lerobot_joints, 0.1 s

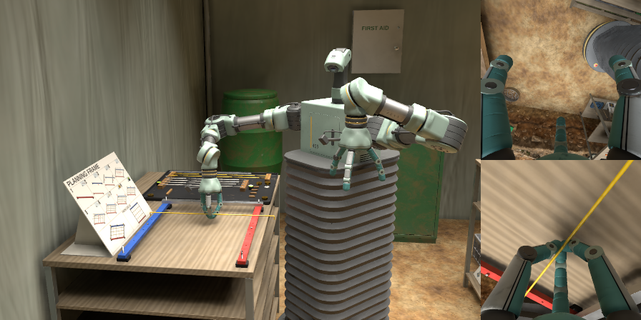R joints 78 53 -94 109 -124 81 -15, 475 -236 34, 9 16 -98, -65 -74 -18, 0, tips 0 -6 147, 6 3 146, -6 3 146. L joints 119 72 -91 108 -132 147 -110, 383 417 327, 0 0 -100, 0 -100 0, 142, tips 0 82 147, 71 -41 147, -71 -41 147. Torso joints 357. Base. Camera 1401 1357 743, -54 -80 -26, -83 56 -2
{"right_j1.pos": 77.6, "right_j2.pos": 52.6, "right_j3.pos": -94.3, "right_j4.pos": 108.8, "right_j5.pos": -124.4, "right_j6.pos": 81.1, "right_j7.pos": -14.7, "right_grip.pos": 0, "right_thumb_x.pos": 0.0, "right_thumb_y.pos": -6.5, "right_thumb_z.pos": 146.6, "right_index_x.pos": 6.2, "right_index_y.pos": 3.5, "right_index_z.pos": 146.1, "right_middle_x.pos": -6.0, "right_middle_y.pos": 3.4, "right_middle_z.pos": 146.5, "left_j1.pos": 119.3, "left_j2.pos": 71.9, "left_j3.pos": -90.9, "left_j4.pos": 107.6, "left_j5.pos": -132.0, "left_j6.pos": 147.4, "left_j7.pos": -110.5, "left_grip.pos": 100, "left_thumb_x.pos": 0.0, "left_thumb_y.pos": 82.0, "left_thumb_z.pos": 146.6, "left_index_x.pos": 71.1, "left_index_y.pos": -41.1, "left_index_z.pos": 146.5, "left_middle_x.pos": -71.1, "left_middle_y.pos": -41.0, "left_middle_z.pos": 146.5, "t1.pos": 357.0, "forward.pos": 0.0, "left.pos": 0.0, "turn_left.pos": 0.0}

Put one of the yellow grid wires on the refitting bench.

{"right_j1.pos": 72.8, "right_j2.pos": 56.7, "right_j3.pos": -91.0, "right_j4.pos": 111.2, "right_j5.pos": -124.9, "right_j6.pos": 72.1, "right_j7.pos": -12.6, "right_grip.pos": 0, "right_thumb_x.pos": 0.0, "right_thumb_y.pos": 0.3, "right_thumb_z.pos": 143.1, "right_index_x.pos": -0.7, "right_index_y.pos": -0.4, "right_index_z.pos": 141.8, "right_middle_x.pos": 1.0, "right_middle_y.pos": -0.6, "right_middle_z.pos": 142.1, "left_j1.pos": 119.3, "left_j2.pos": 71.9, "left_j3.pos": -91.0, "left_j4.pos": 107.5, "left_j5.pos": -132.0, "left_j6.pos": 147.4, "left_j7.pos": -110.5, "left_grip.pos": 100, "left_thumb_x.pos": 0.0, "left_thumb_y.pos": 82.0, "left_thumb_z.pos": 146.6, "left_index_x.pos": 71.1, "left_index_y.pos": -41.1, "left_index_z.pos": 146.5, "left_middle_x.pos": -71.1, "left_middle_y.pos": -41.0, "left_middle_z.pos": 146.5, "t1.pos": 357.0, "forward.pos": 0.0, "left.pos": 0.0, "turn_left.pos": 0.0}
